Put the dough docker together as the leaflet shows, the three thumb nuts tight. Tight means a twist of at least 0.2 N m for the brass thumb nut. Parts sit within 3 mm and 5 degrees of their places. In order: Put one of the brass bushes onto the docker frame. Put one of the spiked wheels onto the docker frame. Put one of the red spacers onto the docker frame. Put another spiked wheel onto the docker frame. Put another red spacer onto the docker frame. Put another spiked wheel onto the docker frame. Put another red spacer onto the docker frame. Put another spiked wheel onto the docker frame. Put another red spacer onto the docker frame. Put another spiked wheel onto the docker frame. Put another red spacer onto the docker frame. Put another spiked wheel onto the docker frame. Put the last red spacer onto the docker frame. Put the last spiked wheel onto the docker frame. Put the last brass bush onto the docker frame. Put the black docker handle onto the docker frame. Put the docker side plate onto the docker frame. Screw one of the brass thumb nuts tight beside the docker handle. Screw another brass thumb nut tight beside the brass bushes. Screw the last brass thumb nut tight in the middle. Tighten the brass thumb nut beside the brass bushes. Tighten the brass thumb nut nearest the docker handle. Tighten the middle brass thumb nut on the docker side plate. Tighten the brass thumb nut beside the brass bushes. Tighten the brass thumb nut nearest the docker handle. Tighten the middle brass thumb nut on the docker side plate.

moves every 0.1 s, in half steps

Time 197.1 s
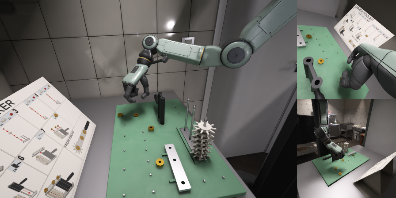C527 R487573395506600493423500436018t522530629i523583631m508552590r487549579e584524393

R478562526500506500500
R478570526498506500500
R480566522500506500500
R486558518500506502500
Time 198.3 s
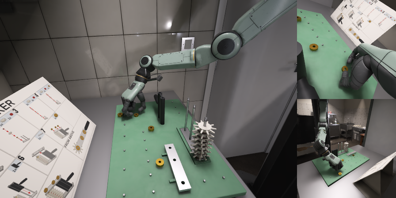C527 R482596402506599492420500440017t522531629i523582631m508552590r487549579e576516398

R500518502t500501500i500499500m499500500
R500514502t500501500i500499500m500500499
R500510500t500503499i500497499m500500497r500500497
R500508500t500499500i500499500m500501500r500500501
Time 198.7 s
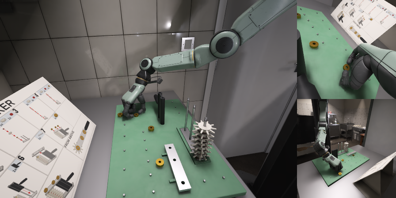C527 R482599402506599492420500440014t522533628i523580630m508552588r487549579e575515398

Rt500499500i500501500m500500501r500500501
hold
hold
R500498498t500503501i500497501
R500496498t500504501i500496501
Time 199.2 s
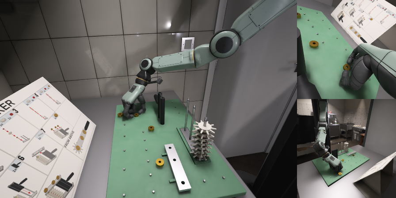C527 R482599402506599492420500440014t522533629i523580630m508552589r487549580e575515398

Rt500504500i501495500
R500498500t500503500i501495500
Ri501495500
Rt500502500i500498500
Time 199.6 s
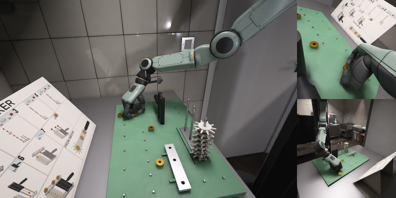C527 R482599402506599492420500440008t522536629i524575631m508552589r487549580e575515398

Rt500499499i500499499
Rt500502498i500497498m500500497r500500497
Rm500500496r500500496
Rt501504498i501495498
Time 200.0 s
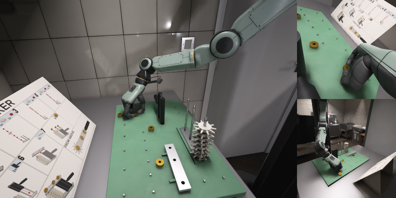C527 R481599402506599492420500440007t522537628i524573630m508552587r487549577e575515398

Rm500500496r500500497
Rm500500496r500500497
Rt500504499m500500496r500500497
Rm500500496r500501497
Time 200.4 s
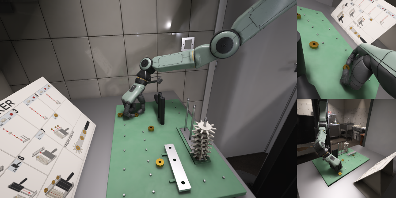C527 R481599402506599492420500440007t523537628i524573630m508552581r487549573e575515398

Rm500500496r500501497
R500498500
R500482500m500501497r500501497
R504466496
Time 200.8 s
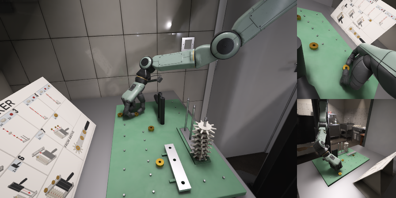C527 R481596402506599492420500440007t523537629i524573630m508553577r487550569e576516398

R512454486
R522448474m500501499r500501498
R526444468
R532442464
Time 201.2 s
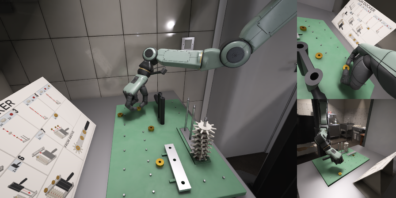C527 R485586397506600492420500440007t523537629i524573630m508554576r486551567e584523393

R536438458
R540432452
R546426446
R550424442498498498500
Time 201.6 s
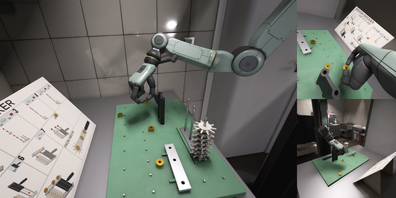C527 R494571387505600492420500440008t523537629i524573630m508554576r486551567e593530387

R552424438
R554428436
R556436432
R560446428
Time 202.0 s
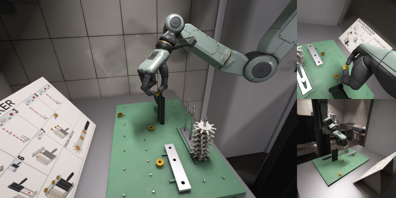C527 R506555373505600492420499440008t523537629i524573630m508554576r486551567e601534381

R564454424498498498500
R566466420
R568480418
R570492418500498498500
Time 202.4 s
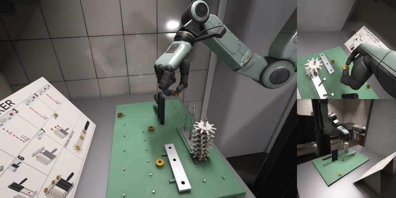C527 R523547354505600492421500439008t523537629i524573630m508554576r486551567e611538375

R570502418
R562514426498498498500
R552522440
R534526460
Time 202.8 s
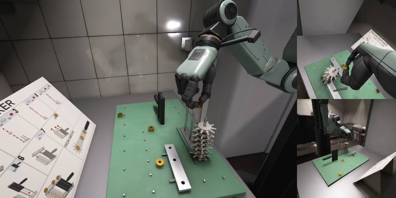C527 R536551339506600492421500438008t523537629i524573630m508554576r486551567e623541371

R518526480
R506522492
R502514498
R500506498
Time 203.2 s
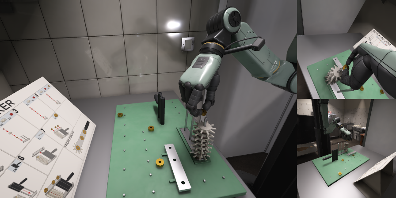C527 R537555337507599492421500438008t523537629i524573630m508554576r486551567e628542371

hold
hold
hold
R502500500498500494500
R506502498494500488500
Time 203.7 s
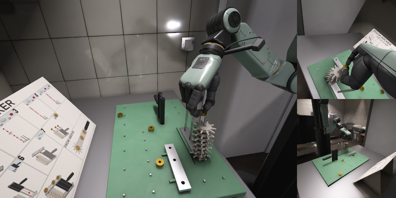C527 R538555337508599491421501438008t523537629i524573630m508554576r486551567e628542371

R508506496494500484500
R508508494494500482500
R506506496494500484500
R506504498494500490500
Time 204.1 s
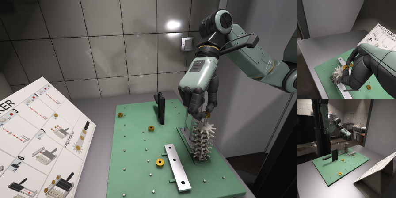C527 R540556336520597486422508438008t523537629i524573630m508554576r486551567e624541371

R504504500498500494500
R502508500500500498500
R500510498
R500512498
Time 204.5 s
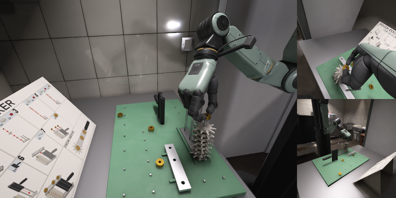C527 R541558336522596485422509438008t523537629i524573630m508554576r486551567e624541371

hold
hold
hold
R500514500
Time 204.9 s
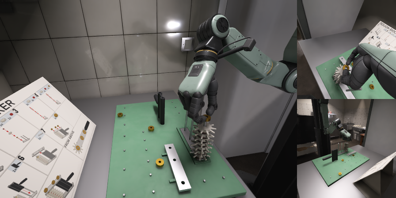C527 R540559336522596485422509438008t522537629i524573630m508554576r486551567e625541371

R500528502
R500530502
R502532500
R500524498i500497499r500500501
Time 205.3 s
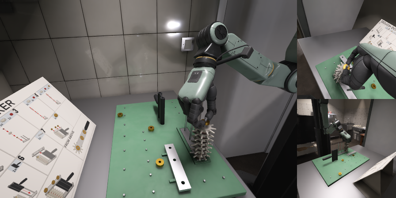C527 R541564336522596485422509438007t523537628i524572630m508554576r486551567e627542371

Rt500502500m500499501
Rm500499502r500500502
hold
hold
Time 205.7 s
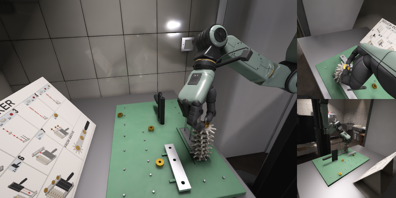C527 R541565336522596485422509438006t523537628i524573630m508553577r486551568e627542371

Ri500498499m500500501
R500500500t500501500i500499500m500500499
R500498500t500499500i500501500m500500499
R500494500
R500476500t500498500i500501500
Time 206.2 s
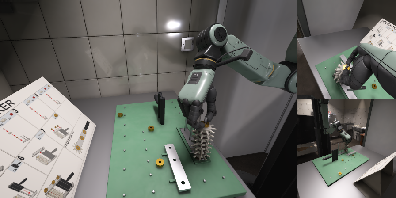C527 R541564336523596485422509438008t523536628i524574631m508553577r486551569e627542371

R500456500i500501500
R500448500t500496500i499505500m500499504r500499503
R500452500t500493501i499508500m500500507r500498506
R500470500t500495501i499508500m500500507r500499506
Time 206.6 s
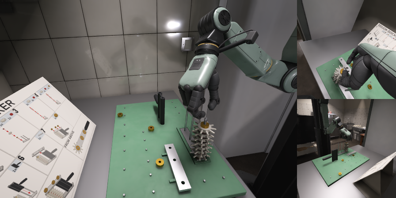C527 R540553336522596485422508438017t523530628i523580630m508553582r487550573e623541371

Rm500500507r500499506
Rm500500506r500499505
hold
hold
Rt500498504i500504506m499500505
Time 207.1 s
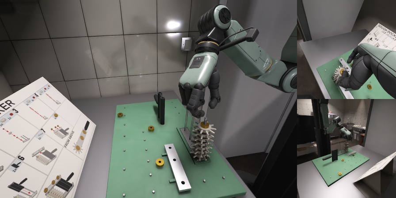C527 R541553336522596485422509438020t523529629i523583631m508553589r487549579e622541371

Rt500487515i501517517m499504526
Rt501470519i503531518m498531550
Rt498465513i504531511m500560552
Rt498473504i507522502m500564531
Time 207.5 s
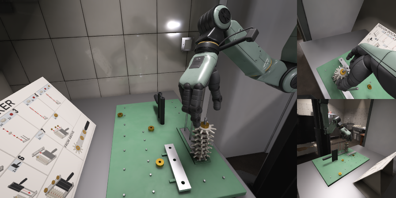C527 R541553336522596485422509438078t523501649i525616651m505582641r487549579e622541371

Rt497487499i506510499m503540508
Rt498495499m502519500
hold
hold
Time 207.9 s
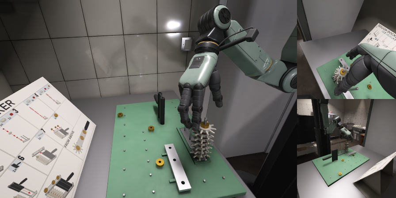C527 R541553336522596485422509438115t520488648i531624650m508624650r487549579e622541371

R490490516506502502500t500502500i500499500m500498500
R480482536512506506500t500505501i500496500m500493500
R474482548516510510500t500508501i500493500m500490500
R474488554522512512500t500509501i500494499m500489500
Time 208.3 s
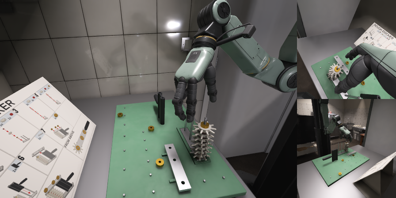C527 R538551341519598490420510441109t520491648i530617652m508621650r487549579e619540371

R474490556526512514500t500510500i500495498m500490500
R474494554528512514500t500510500i500494499m500490500
R474496550528514514500t500511500i500492500m500490500
R474498548528514514500t500511500i500490500m500489500
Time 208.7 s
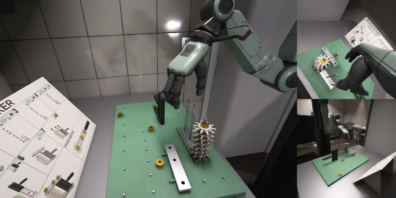C527 R530549355508599510413511453082t520505649i530608650m508606650r487549579e619540371

R474498548528514514500t500511500i500490500m500489500
R476498546528514514500t500510500i500490500m500489500
R476500546528512516500t500509500i500489500m500489500
R476502548528512516500t500509500i500489500m500494500
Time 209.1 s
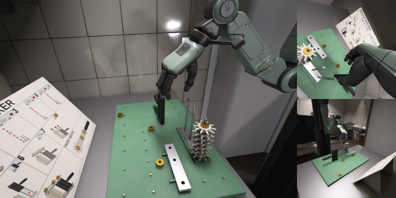C527 R524549367499596529407510465055t520518649i530595650m508591650r487549579e620541370

R476504548528514514500t500509500i500494500m500495500
R474506548528514514500t500502500i500495500m500496500
R472510550528514516500t500503500i500496500
R472514550528512516500i500498500
